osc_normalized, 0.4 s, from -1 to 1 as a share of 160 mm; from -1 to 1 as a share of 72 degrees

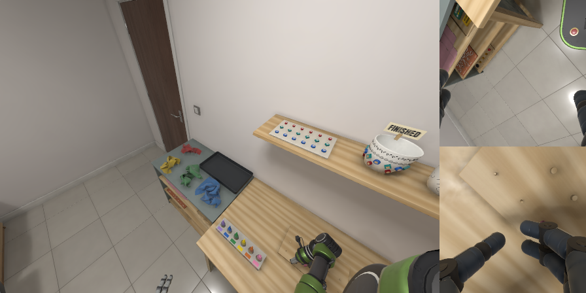R 302 -435 868, 2 -8 -100, 15 -99 9, 16, tips 0 -17 145, 12 16 147, -12 16 146. L 166 212 1011, 48 -5 -88, -87 8 -48, 126, tips 0 75 145, 12 -74 147, -12 -74 147. Base. Camera 115 -4 1845, 76 -3 -65, -4 -100 0

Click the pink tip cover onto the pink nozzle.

[-0.052, -0.196, -0.098, 0.000, 0.000, 0.000, 0.76, 0.000, 0.000, 0.000, 0.000, 0.000, 0.000, 0.000, 0.000, 0.000, 0.000, -0.005, 0.001, 0.000, 0.000, 0.000, -1.00, 0.000, 0.000, 0.000, 0.000, 0.000, 0.000, 0.000, 0.000, 0.000, 0.000, 0.000, 0.000]
